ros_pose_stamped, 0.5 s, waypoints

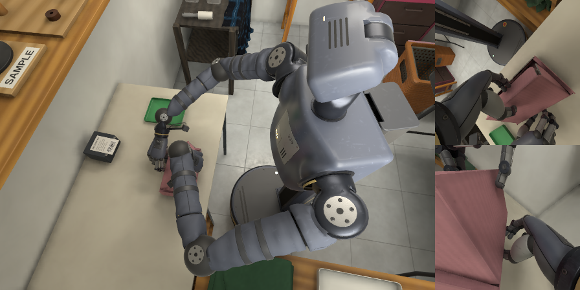R 559 -120 58, 10 29 -95, 32 89 31, 30, tips 15 24 125, 24 69 125, 6 69 126, -10 40 66, -21 39 60. L 449 -75 144, 47 -40 -79, 79 -22 58, 44, tips 15 -19 125, 24 -80 126, 7 -76 125, -10 -40 66, -21 -40 60. Base. Camera 323 280 1031, -1 -43 -90, -99 12 -4
right_pose: {position: {x: 0.5589, y: -0.1203, z: 0.0577}, orientation: {x: 0.170, y: 0.973, z: 0.154, w: 0.026}}
right_gripper: {position: 0.0301}
right_thumb: {thumb_x: 0.0150, thumb_y: 0.0242, thumb_z: 0.1247}
right_index: {index_x: 0.0235, index_y: 0.0694, index_z: 0.1252}
right_middle: {middle_x: 0.0063, middle_y: 0.0692, middle_z: 0.1257}
right_ring: {ring_x: -0.0098, ring_y: 0.0403, ring_z: 0.0660}
right_little: {little_x: -0.0215, little_y: 0.0391, little_z: 0.0596}
left_pose: {position: {x: 0.4492, y: -0.0749, z: 0.1436}, orientation: {x: 0.777, y: 0.539, z: 0.084, w: 0.313}}
left_gripper: {position: 0.0443}
left_thumb: {thumb_x: 0.0149, thumb_y: -0.0186, thumb_z: 0.1246}
left_index: {index_x: 0.0239, index_y: -0.0798, index_z: 0.1258}
left_middle: {middle_x: 0.0068, middle_y: -0.0759, middle_z: 0.1255}
left_ring: {ring_x: -0.0100, ring_y: -0.0402, ring_z: 0.0658}
left_little: {little_x: -0.0211, little_y: -0.0396, little_z: 0.0596}
base: {forward: 0.0000, left: 0.0000, turn_left: 0.000}

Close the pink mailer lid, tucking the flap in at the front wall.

right_pose: {position: {x: 0.5581, y: -0.1197, z: 0.0573}, orientation: {x: 0.170, y: 0.973, z: 0.155, w: 0.027}}
right_gripper: {position: 0.0303}
right_thumb: {thumb_x: 0.0146, thumb_y: 0.0242, thumb_z: 0.1247}
right_index: {index_x: 0.0250, index_y: 0.0700, index_z: 0.1255}
right_ring: {ring_x: -0.0099, ring_y: 0.0405, ring_z: 0.0654}
right_little: {little_x: -0.0209, little_y: 0.0392, little_z: 0.0590}
left_pose: {position: {x: 0.4528, y: -0.0764, z: 0.1431}, orientation: {x: 0.779, y: 0.545, z: 0.070, w: 0.301}}
left_gripper: {position: 0.0408}
left_thumb: {thumb_x: 0.0148, thumb_y: -0.0179, thumb_z: 0.1244}
left_index: {index_x: 0.0239, index_y: -0.0736, index_z: 0.1253}
left_middle: {middle_x: 0.0068, middle_y: -0.0754, middle_z: 0.1256}
left_ring: {ring_x: -0.0101, ring_y: -0.0398, ring_z: 0.0651}
left_little: {little_x: -0.0217, little_y: -0.0396, little_z: 0.0592}
